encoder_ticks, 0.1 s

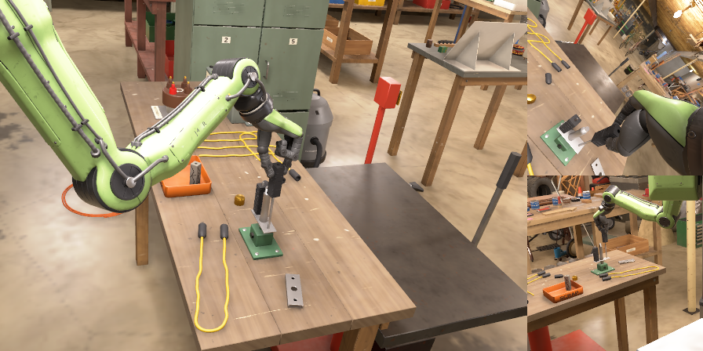R joints 14 21 103 -85 16, 534 -338 212, -7 -19 -98, 95 -32 0, 8, tips 15 30 124, 16 61 125, 7 45 62, -10 43 56. Torso joints 902. Base. Camera -194 -836 705, 70 51 -50, 64 -76 12
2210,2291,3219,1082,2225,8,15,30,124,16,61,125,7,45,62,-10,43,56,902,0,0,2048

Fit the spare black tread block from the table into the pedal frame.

2204,2289,3208,1100,2224,0,16,46,119,18,45,119,7,45,62,-10,42,56,902,0,0,2048
